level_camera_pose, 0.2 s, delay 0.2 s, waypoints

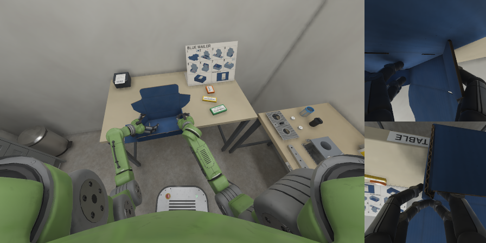R 4 682 470, -16 58 80, -95 12 -29, 6, tips 18 -8 147, 18 14 147, -18 8 148, -18 0 142. L -207 719 461, 56 48 67, -68 -19 71, 86, tips 18 50 146, 18 -52 146, -18 -50 147, -18 50 147. Base. Head 0 57. Camera 1558, 0 84 54, 100 0 0
R501671367484558580405512471006t500500500i500500500m500500500r500500500 L448680365556548567432481571086t500500500i500500500m500500500r500500500 B500500500 E500500

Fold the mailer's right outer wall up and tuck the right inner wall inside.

R501671367484558580404509474001t500521489i500469484m500471483r500515492 L449682365555550567433480571085t500498501i500501501r500499500
